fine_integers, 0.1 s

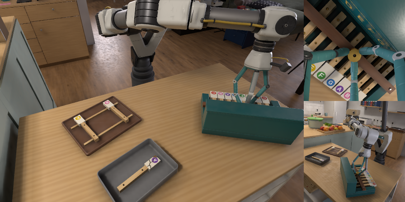R 689 156 72, 16 -10 -98, -29 -96 5, 22, tips 0 -18 198, 15 9 199, -15 8 198. Base. Camera 1036 -367 536, -70 29 -65, 39 92 0
68867,15601,7171,30205,-4400,2621,2194,0,-1769,19845,1545,875,19931,-1455,813,19824,0,0,0

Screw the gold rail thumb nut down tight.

68964,15527,7194,27220,-15025,2974,716,0,-896,19561,245,275,19531,-655,313,19624,4,-1,0
